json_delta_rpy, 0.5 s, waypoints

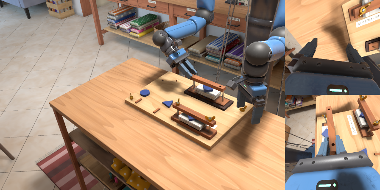R 422 -57 144, 1 81 -58, 100 -1 0, 23. L 543 284 168, 8 0 -100, -55 -84 -5, 94. Base. Camera 1324 639 837, -53 -62 -57, -71 70 -10

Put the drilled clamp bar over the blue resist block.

{"right": {"position": {"x": -22.2, "y": 0.7, "z": -4.1}, "rotation": {"roll": -0.6, "pitch": 0.4, "yaw": -0.1}, "grip": 0.11}, "left": {"position": {"x": 0.1, "y": -0.1, "z": 0.0}}, "base": {"forward": 0.1, "left": 0.5, "turn_left": 0.0}}
